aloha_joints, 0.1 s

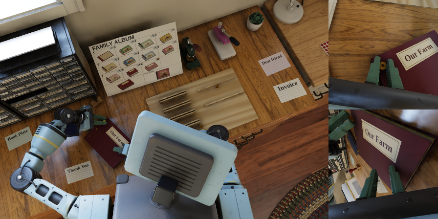R joints 101 4 -91 113 34 -55 -45, 374 211 51, 25 75 -61, -19 -59 -79, 25. L joints 102 67 -78 95 -57 62 -70, 527 286 46, 7 -70 -71, -99 -10 0, 15. Torso joints 303. Base. Camera 98 0 1435, 32 -1 -95, -4 -100 0
[1.783, 1.171, -1.358, 1.658, -0.995, 1.082, -1.220, 0.13, 1.765, 0.070, -1.592, 1.966, 0.586, -0.966, -0.781, 0.22, 0.303, 0.000, 0.000, 0.000]

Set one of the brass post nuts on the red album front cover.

[1.781, 1.175, -1.356, 1.664, -0.997, 1.074, -1.225, 0.26, 1.764, 0.069, -1.597, 1.960, 0.590, -0.966, -0.784, 0.23, 0.303, 0.000, 0.000, 0.000]
